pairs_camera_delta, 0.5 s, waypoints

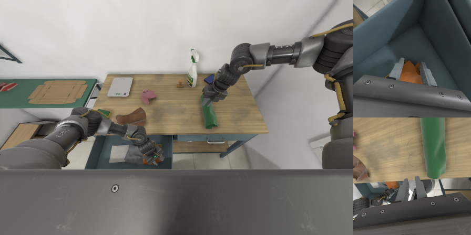R 166 -78 666, -24 48 84, 97 9 23, 18. L -118 292 793, 23 67 71, -72 61 -33, 42. Base. Head 0 59. Camera 1572, 0 -52 -86

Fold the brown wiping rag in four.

R: position x=+0 y=+0 z=+0 | L: position x=-16 y=-48 z=-62 rotation rx=+2.4 ry=-12.8 rz=-9.8
